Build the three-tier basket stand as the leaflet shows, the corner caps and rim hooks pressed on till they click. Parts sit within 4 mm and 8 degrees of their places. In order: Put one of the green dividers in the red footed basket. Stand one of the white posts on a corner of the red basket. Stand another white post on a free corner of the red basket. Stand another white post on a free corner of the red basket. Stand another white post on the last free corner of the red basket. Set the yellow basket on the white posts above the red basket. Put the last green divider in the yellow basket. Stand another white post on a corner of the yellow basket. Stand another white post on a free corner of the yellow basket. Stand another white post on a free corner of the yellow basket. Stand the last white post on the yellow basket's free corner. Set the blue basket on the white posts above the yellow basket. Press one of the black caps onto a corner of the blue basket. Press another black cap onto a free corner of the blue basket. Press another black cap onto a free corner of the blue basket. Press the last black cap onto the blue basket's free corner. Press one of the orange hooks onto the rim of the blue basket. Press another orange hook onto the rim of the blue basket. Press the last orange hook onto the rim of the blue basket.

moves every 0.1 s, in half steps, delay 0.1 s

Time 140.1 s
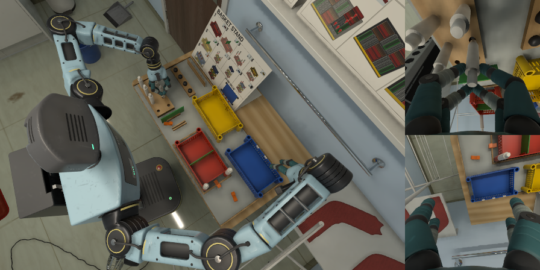C572 R572674270500600500461500592111t519434631i519566631m481566631r481434631e515646226 L459734383511593465595500531016t518516630i519484631m481495628r481506628e377668403

L560422435500510500500i500515494m500506497r500494497
L571424421500512500500t500491497i500514494r500495498
L578434414499514499500t500492497i500513495m500505498e615526528
L582444407499516499500i500512496m500504499r500496499
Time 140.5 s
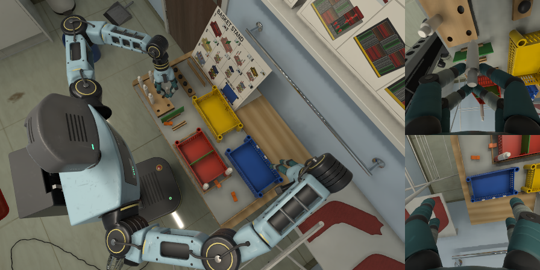C572 R572674270500600500461500592111t519434631i519566631m481566631r481434631e515646226 L469720371509593464597500524016t518516631i519484631m481494628r481506628e387671407

L585456404499516499500t500493498m500503499r500497499
L587472401499516499500i500511496
L587488401499516499500t500494498m500503499r500498499
L590504401499514499500i500510496m500502499
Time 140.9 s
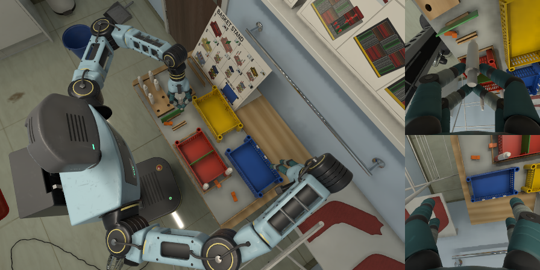C572 R572674270500600500461500592111t519434631i519566631m481566631r481434631e515646226 L485713355505593463599500514017t518516631i519483631m481494629r481507628e412675409

L583520405499512499500t500495498m500501499r500499499
L573532415500510497500i500509497r500499500
L555540437500508497500
L533542463t500493498i500511497m500503499r500497499
